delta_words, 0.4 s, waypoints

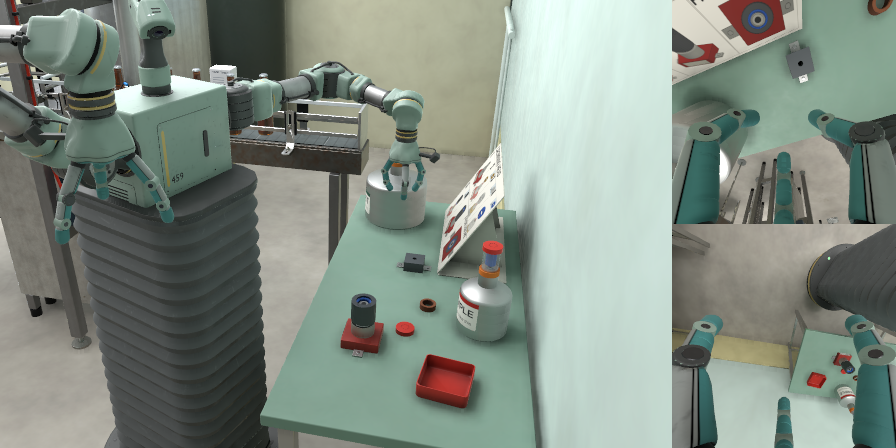R -324 396 794, 0 100 0, 54 0 84, 142, tips 0 -82 147, 71 41 147, -71 41 147. L 200 703 1575, 1 100 0, -4 0 -100, 63, tips 0 40 147, 34 -20 147, -34 -20 147. Base. Camera 1680, 1 46 89, 100 -1 0

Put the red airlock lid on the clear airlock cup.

R down 1 tipaway 0 L left 6 down 63 near 157 tipaway 0 open 1t500500500i500500500m500500500 B500500500
